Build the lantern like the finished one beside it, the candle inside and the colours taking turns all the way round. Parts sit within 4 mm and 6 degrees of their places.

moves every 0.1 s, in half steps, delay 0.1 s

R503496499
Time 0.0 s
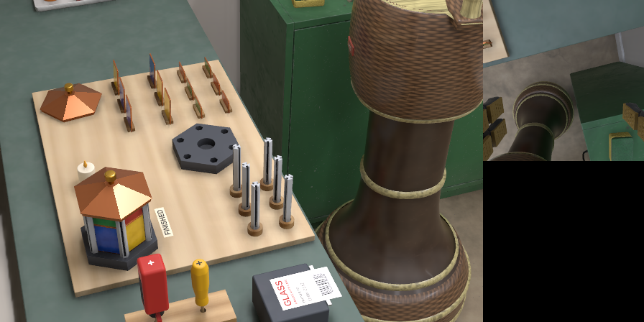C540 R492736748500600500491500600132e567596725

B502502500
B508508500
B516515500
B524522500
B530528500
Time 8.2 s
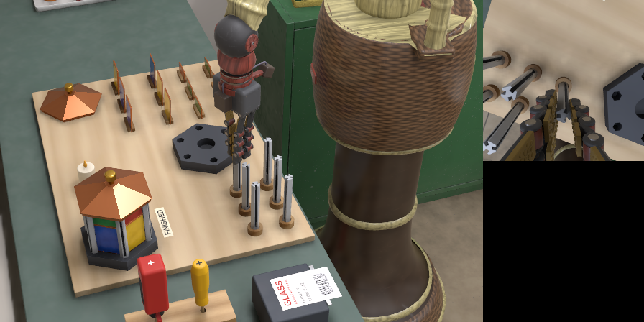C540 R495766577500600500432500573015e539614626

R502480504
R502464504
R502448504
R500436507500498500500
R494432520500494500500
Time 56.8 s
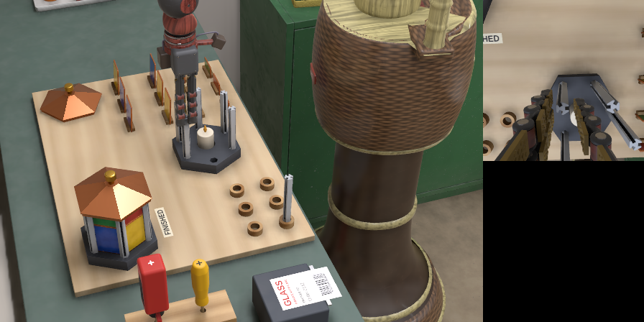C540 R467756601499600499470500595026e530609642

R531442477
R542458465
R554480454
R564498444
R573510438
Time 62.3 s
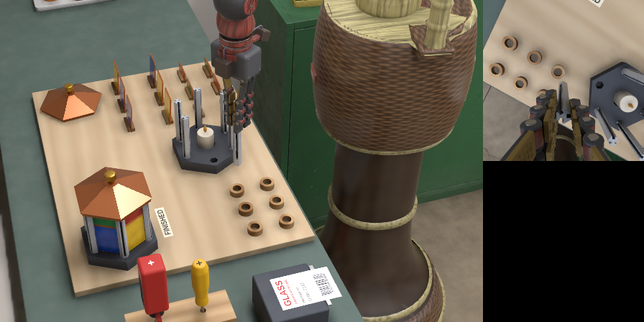C540 R492751586501600499418501558015e542605638

R459520552502464501500
R470520540502464501500
R480518528502464501500
R489516517499468502500
R497508508499480502500
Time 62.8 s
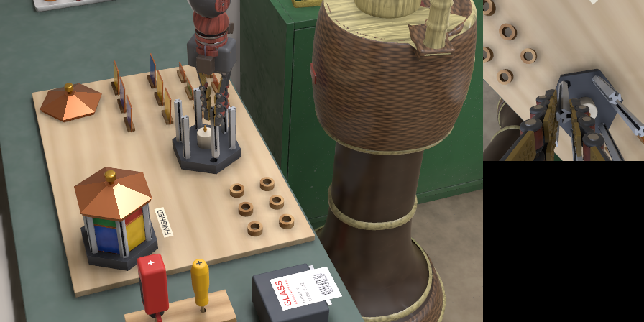C540 R482757597500600500404500528015e536608640

hold
hold
hold
R502500504
R502504504
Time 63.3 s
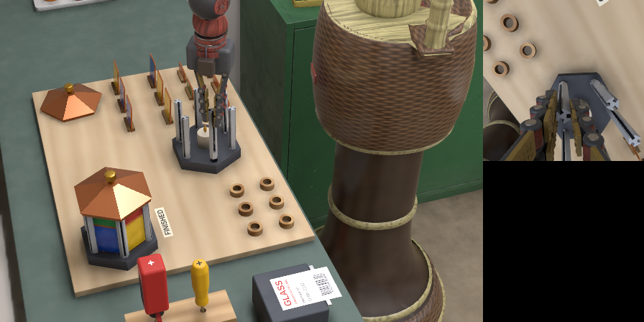C540 R482758597500600500403500522015e536608640

R502508504
R502512501
R502522501
R502528501
R502518501
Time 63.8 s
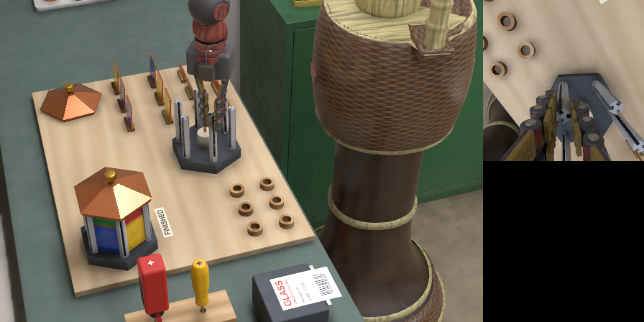C540 R482763597500600500403500522015e533611638

hold
R502496504
hold
hold
hold
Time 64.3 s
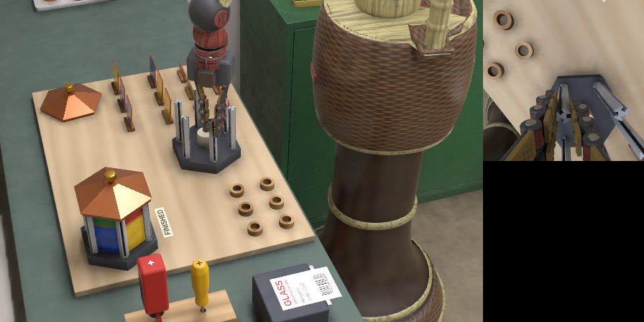C540 R482765597500600499403500522015e533612638

R502498501500500500511
hold
hold
hold
hold
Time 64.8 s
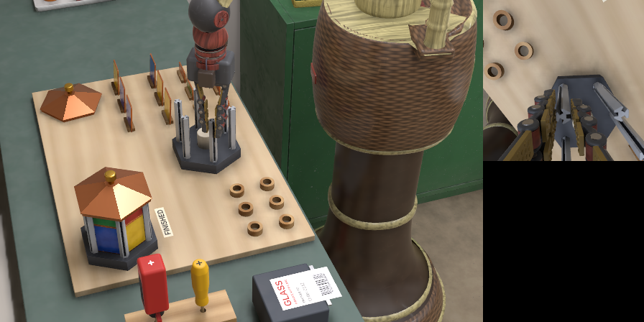C540 R482765597500600500403500522022e533612637

hold
R502486504
R502472504
R503454502500500500496
R503436502
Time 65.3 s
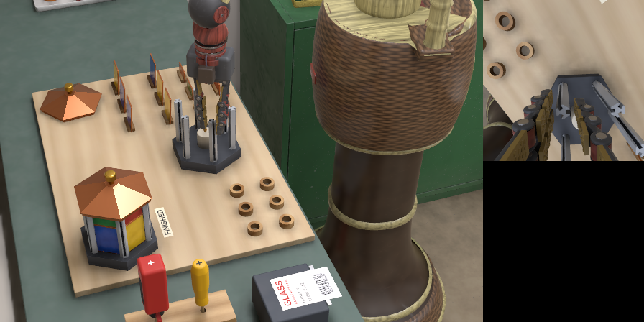C540 R482762597500600499403500522026e534610638

R497426508
R490428522500496500500
R481444540501490498500
R471462553501486498500
R461488568500482500500
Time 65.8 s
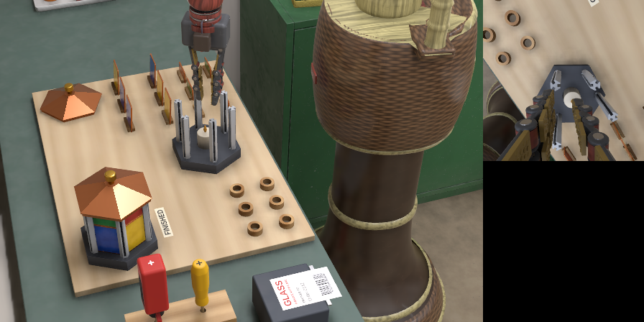C540 R479745603500600500402500518022e540602646

R452510583502480501500
R450524594502478501500
R448528595502478501500
R448530592502478501500
R449532591502476501500
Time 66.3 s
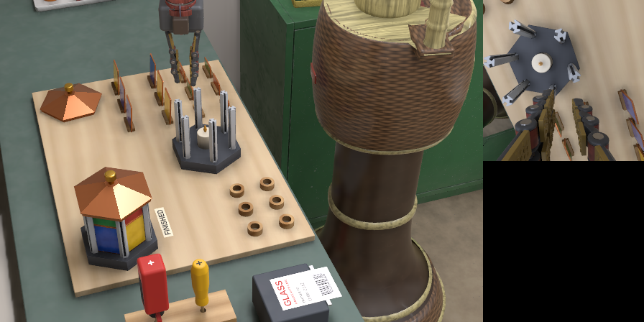C540 R465750625500600500400500498022e533604654

R454538582501476503500
R462548571501478503500
R472554555502478501500
R480554539502480501500
R488548523501484503500
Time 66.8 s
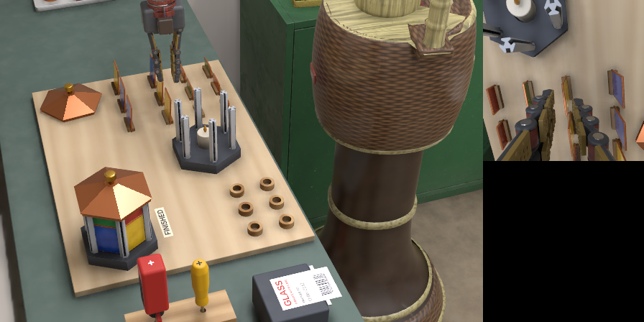C540 R454763643501600500403501477022e520611661

R499542509501490503500
R503526502501494503500
R503510502
hold
R501496503500500500500
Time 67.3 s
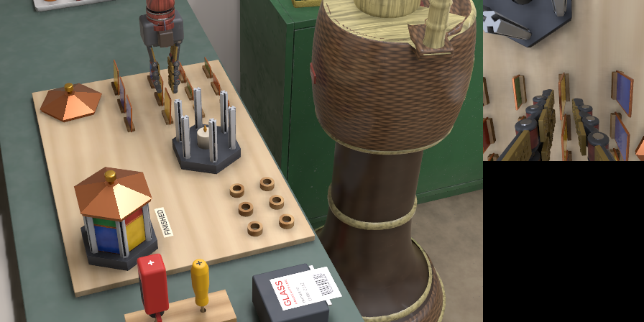C540 R453771645500600500404500471022e515617661

hold
R502498501
hold
hold
hold
R503496502
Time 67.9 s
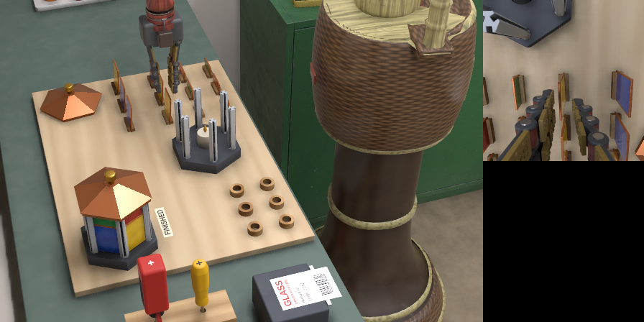C540 R453771645500600500404500470022e515617661

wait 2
R500514500
R498530499500502500500
R500536500
R502530501
R503516502
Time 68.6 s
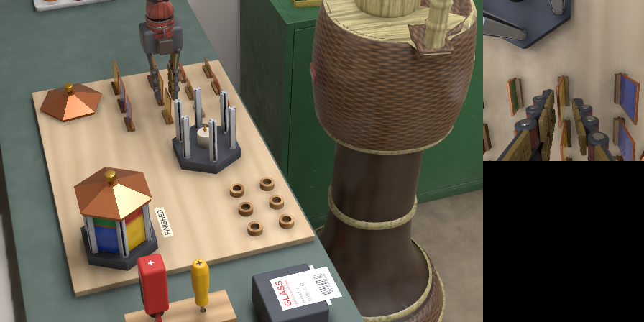C540 R453777644500600500404500471022e511622660

R503502502
hold
R502496501500500500478
R501496503
hold
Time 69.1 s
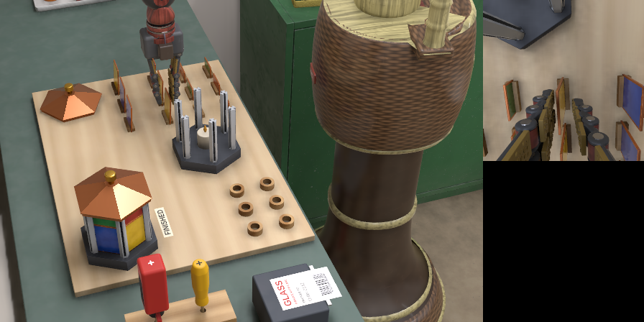C540 R453779644500600500404500471022e511623660

hold
hold
hold
hold
hold
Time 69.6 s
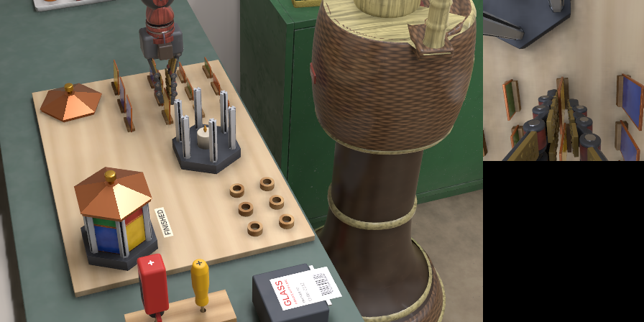C540 R453779645500600500404500471006e511622660

hold
hold
R502494501
R502482501
R503468502
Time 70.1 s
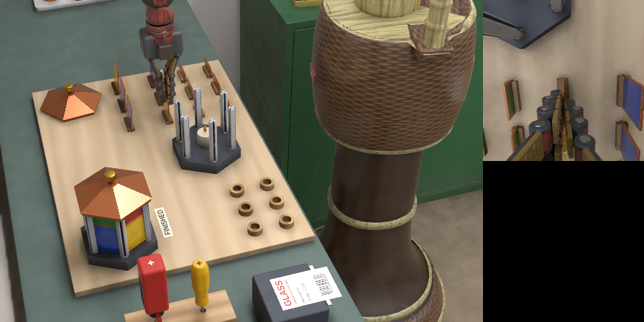C540 R453779645500600500404500471002e511622660

R503448502
R503432502499498502500
R502414504500486500500
R503404502501472498500
R506402499499466497500
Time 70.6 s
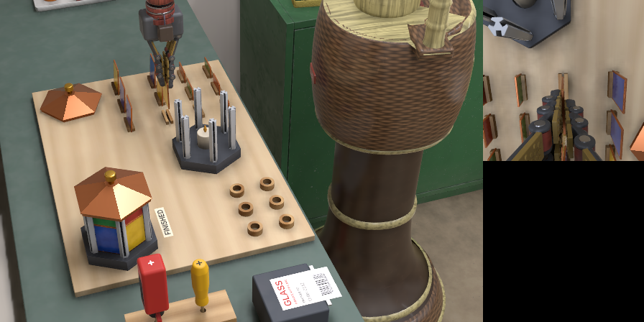C540 R453764645499600500406499467002e518613662

R513410494499464497500
R522426488500464500500
R531442482500464500500
R542460475500464500500
R549472467500464500500
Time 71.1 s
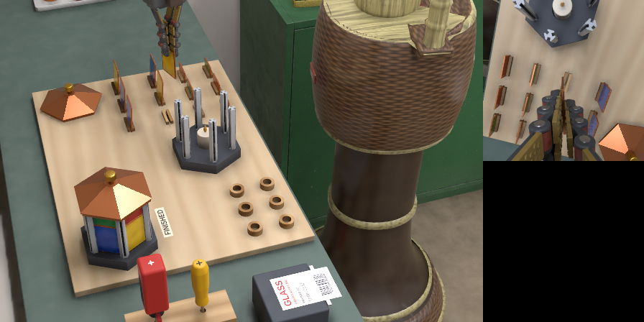C540 R458742641499600500423499436002e534600663

R557484463501466498500
R561490461499466497500
R560498462498464499500
R556502465498464499500
R547506471498466499500
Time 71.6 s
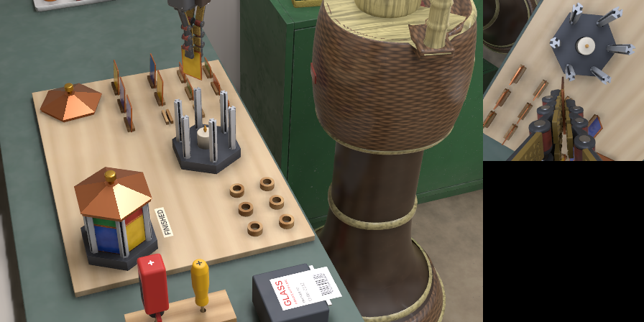C540 R472740631499600500445500416002e542597661

R537506476498466499500
R527508484498464499500
R517506492500466500500
R510502499500480500500
hold
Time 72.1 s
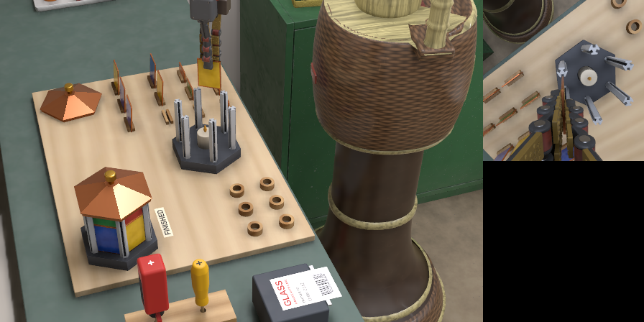C540 R481742625500600500477500403002e545596658

R503496502
hold
R502498501
R502500501
R501504503
R501510503
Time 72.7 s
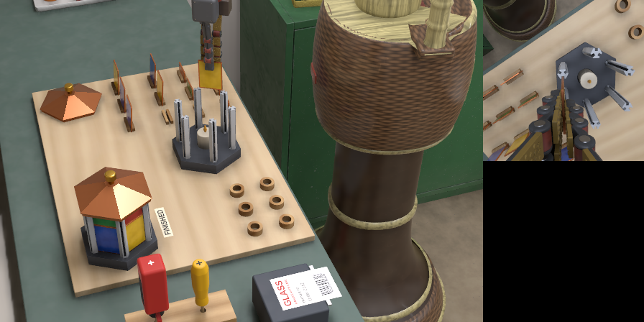C540 R481743625500600500478500403002e545597658

R501512503
R503508502
R503500502
hold
hold
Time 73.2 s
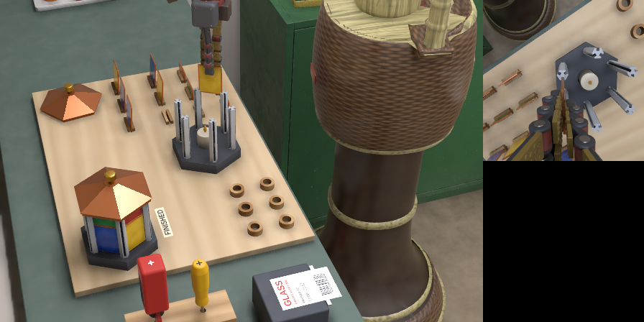C540 R481746625500600500478500403002e543598657

hold
hold
R501496503
hold
hold
R502496504
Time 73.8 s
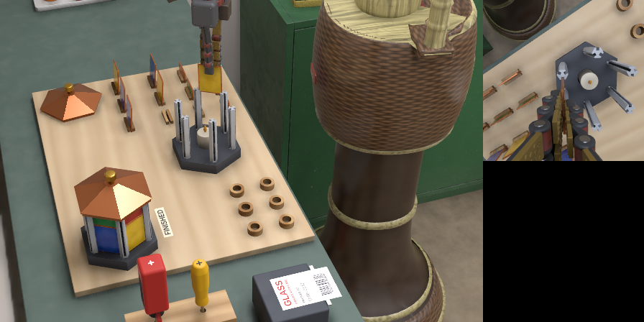C540 R481745625500600500478500403002e543598657

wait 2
R502524501
R502552501
R502574501
R501578503
R504578505
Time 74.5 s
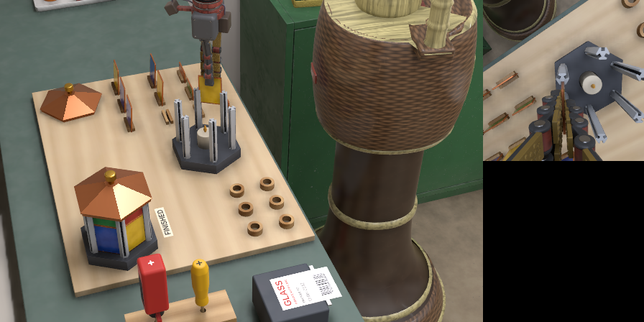C540 R480758625500600500478501403002e535605653

R503568502
R503550502
R505530503
R502512504
hold
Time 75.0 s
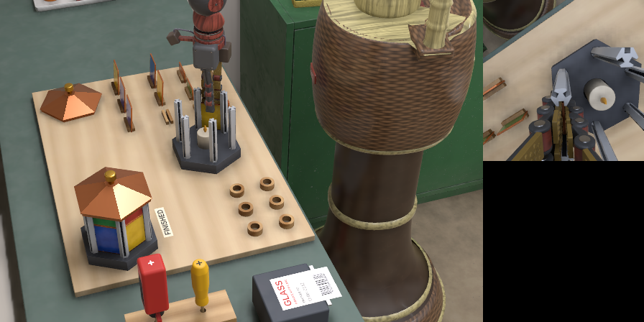C540 R481772625500600500478500403002e528612650

R501500503
hold
R502500501500500500510
R502500501500500500508
hold
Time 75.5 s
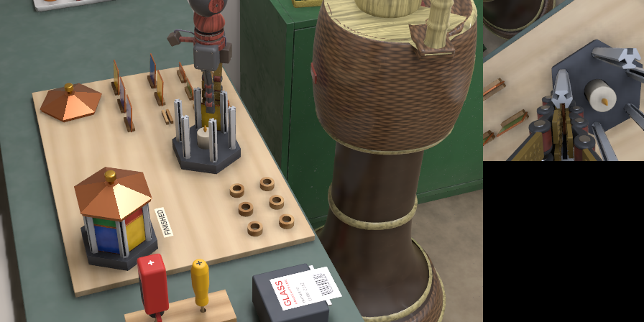C540 R481772625500600500478500403002e528612649

hold
hold
hold
hold
R502486504
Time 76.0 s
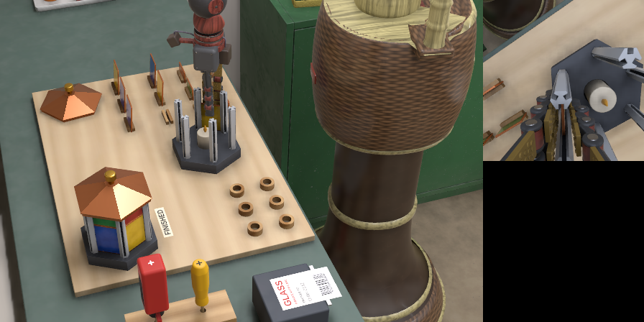C540 R481773625500600500478500403014e528612649

R501472503
R501454503
R503438502500500500508
R502420504
R500408504
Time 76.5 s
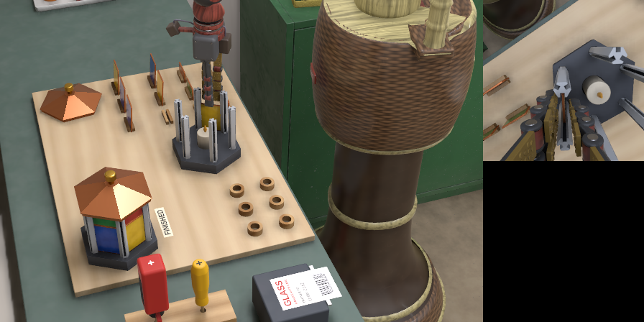C540 R480764625500600500478500403014e533607652

R490416505498506499500
R479436508499514497500
R464464512501524498500
R451490514500534500500
R442514517500538500500
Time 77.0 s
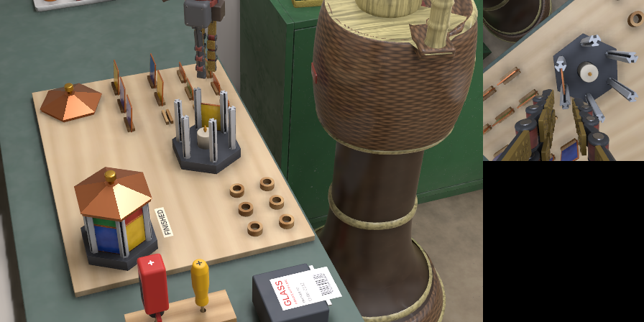C540 R474746627500600500465500406022e538600657

R434528522500540500500
R431538522500540500500
R428540523501538503500
R427542522501538503500
R428540520501540503500
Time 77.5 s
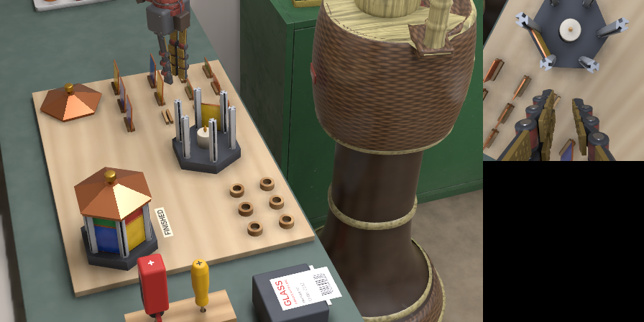C540 R457754631501600500437500423022e525608657

R429540521499540502500
R428540523499540502500
R434538522501538503500
R443532518501538503500
R459522512501534503500
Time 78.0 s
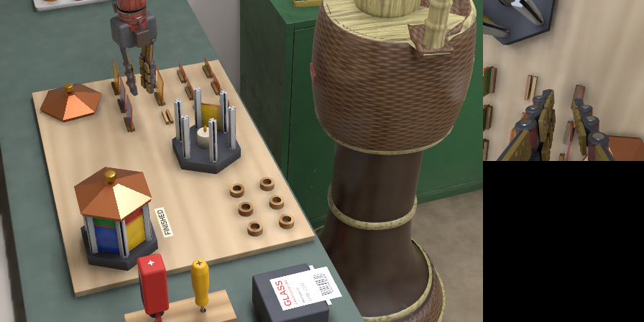C540 R436767636501600500411501454022e507624657

R470514509501528503500
R484508506499518502500
hold
R501498503
hold
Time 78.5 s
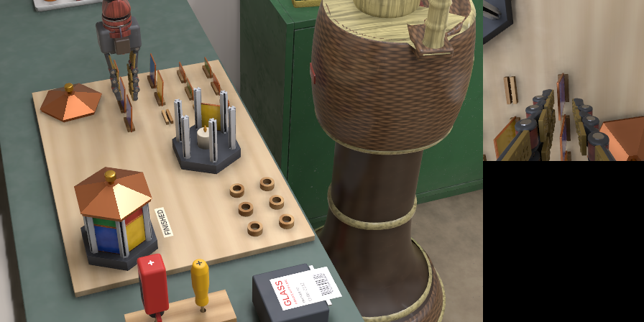C540 R430771638500600499404500470022e504628658

hold
R502506501
R500522500
R502532501
R501532503
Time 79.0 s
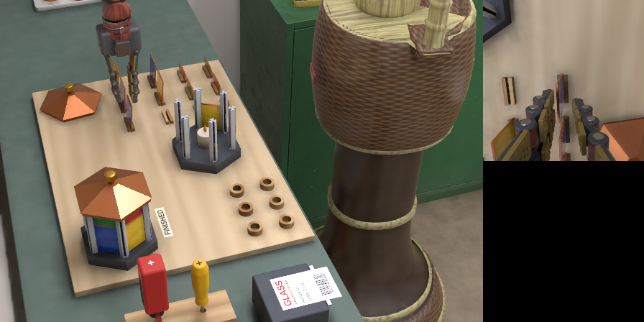C540 R430773638500600500405500470022e502629657

R501520503
R503506502
R503496502
R503496502500502500478
hold
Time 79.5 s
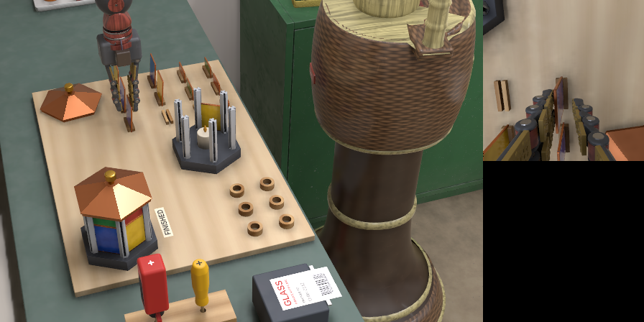C540 R430778638500600500405500470022e501633657

hold
hold
hold
hold
hold
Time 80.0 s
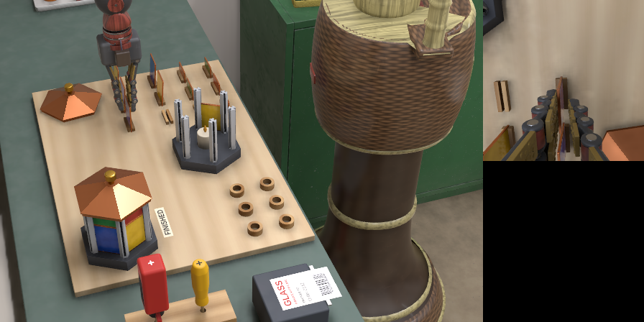C540 R430779637500600500404500471004e500633657

R503496502
hold
hold
hold
R502486501
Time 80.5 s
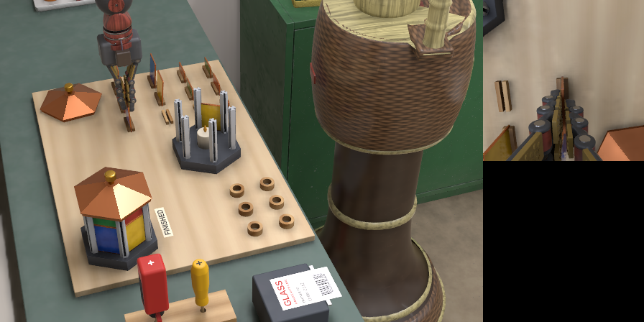C540 R430779638500600500404500471002e501633657

R502472501
R501454503
R502438504
R509424501500504500500
R517414496500514500500
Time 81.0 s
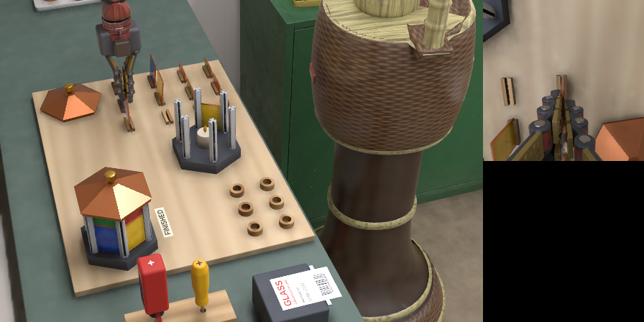C540 R430768637500600499404500471002e506625658

R527418491500524500500
R537428486501534498500
R550440482501538498500
R558450476500540500500
R567458474498540499500
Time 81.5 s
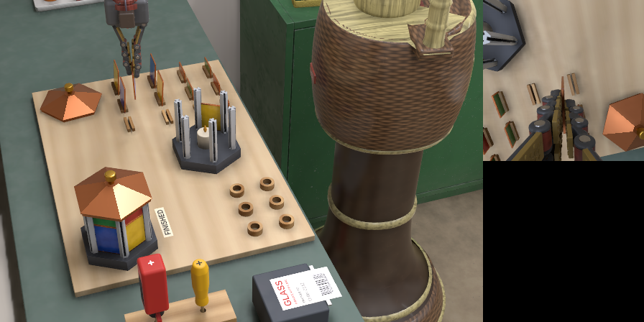C540 R439750633499600500400499498002e519611658

R569460473499538497500
R569460473499538497500
R569462473499540497500
R566470476498540499500
R560484477498538499500
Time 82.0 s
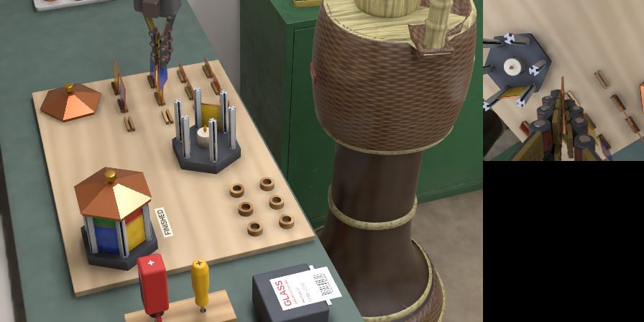C540 R455741626499600500405499531002e531603657

R550496482499538497500
R537502486499540497500
R523508491500536500500
R515516495500528500500
R509512501500516500500
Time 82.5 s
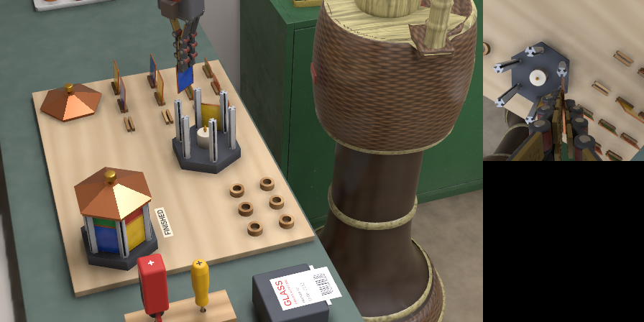C540 R467740621500600500422500562002e537600656

R505504503
Re488496497
hold
hold
hold
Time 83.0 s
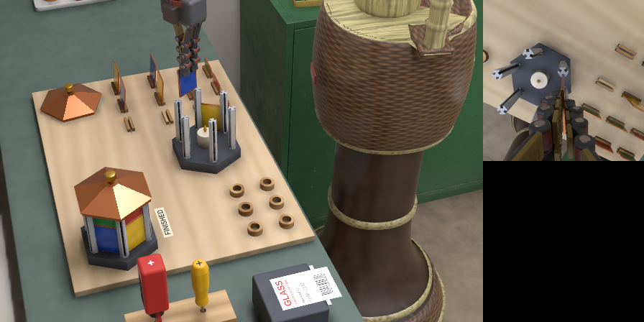C540 R468742621500600500426500568002e536600655

R502500501
R500504500
R501510503
R501512503
hold
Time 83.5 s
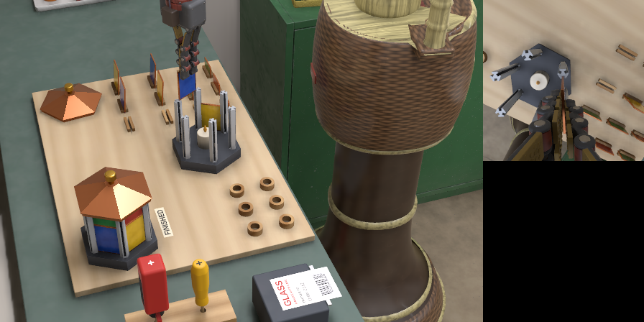C540 R468745621500600500426500568002e535601654

hold
R503496502
hold
R503502502
R502524504
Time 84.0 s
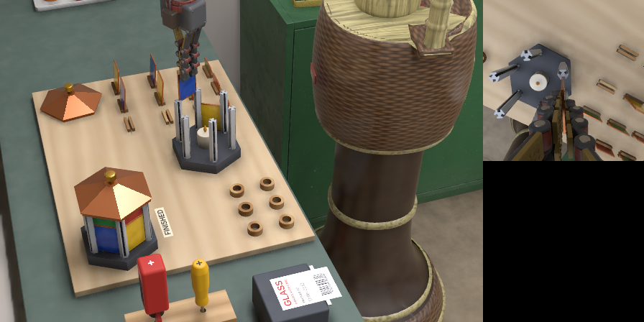C540 R468745621500600500426500568002e535602654

R502550504
R501570503
R500578500
R502576501
R503568502
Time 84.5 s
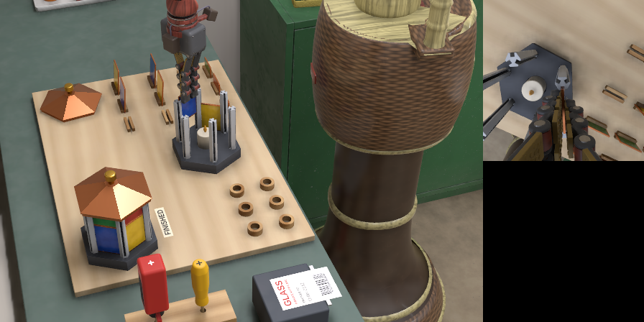C540 R467762621501600501426500568002e527609650

R505550503
R503530502
R502512504
hold
hold
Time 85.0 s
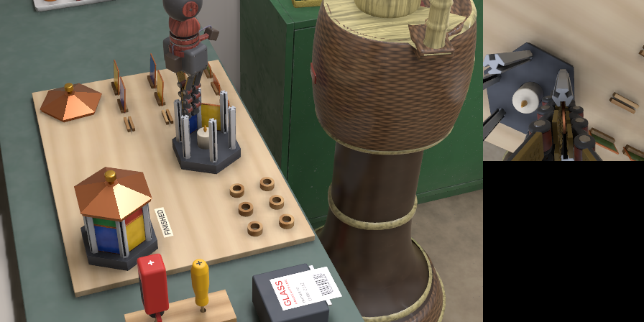C540 R468772621500600500426500568002e521616647

hold
R503502502500500500510
R503502502500502500508
hold
hold
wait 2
